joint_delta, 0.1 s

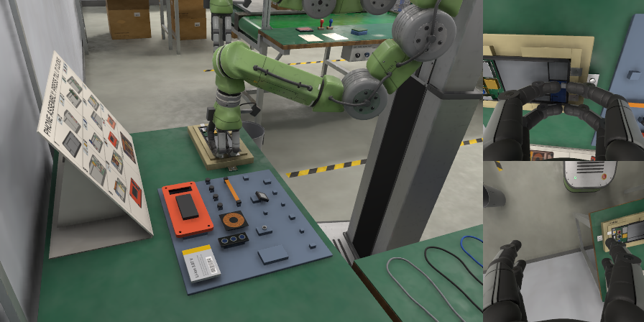R joints 6 -23 94 47 107 163 10, 472 -241 213, 0 0 -100, 0 100 0, 126, tips 18 -74 147, 18 74 147, -18 74 147, -18 -74 147. L joints -12 0 19 87 137 126 71, 492 108 21, 10 -4 -99, -23 97 -6, 8, tips 18 11 131, 18 -12 131, -18 -10 130, -18 10 130. Torso joints 751. Camera 558 938 537, -12 -83 -54, -99 12 5

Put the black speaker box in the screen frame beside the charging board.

L500499505502495509495499t500500500i500501499m500499500r500501500
